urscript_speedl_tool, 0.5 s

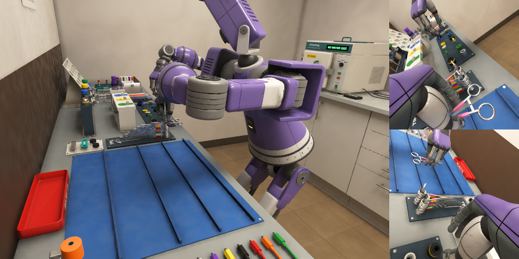R -170 296 1229, 0 100 0, -38 0 -92, 28, tips 15 25 125, 24 68 125, 6 68 125, -10 40 66. L -101 338 931, 1 100 -1, 39 -1 -92, 14, tips 15 -30 125, 24 -60 126, 6 -57 125, -10 -43 56. Base. Camera 462, 1 37 93, 100 -3 0

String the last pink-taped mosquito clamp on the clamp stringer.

speedl(in_tool([0.000, 0.000, 0.000, 0.00, 0.00, 0.00]), a=5) # right
rq_move(180) # right
set_thumb([0.000, 0.000, 0.000]) # right
set_index([0.000, 0.000, 0.000]) # right
set_middle([0.000, 0.000, 0.000]) # right
set_ring([0.000, 0.000, 0.000]) # right
speedl(in_tool([-0.025, -0.220, -0.013, 0.00, 0.00, 0.02]), a=5) # left
rq_move(255) # left
set_thumb([0.000, 0.000, 0.000]) # left
set_index([0.000, 0.000, 0.000]) # left
set_middle([0.000, 0.000, 0.000]) # left
set_ring([0.000, 0.000, 0.000]) # left
set_base([0.000, 0.000, 0.000])
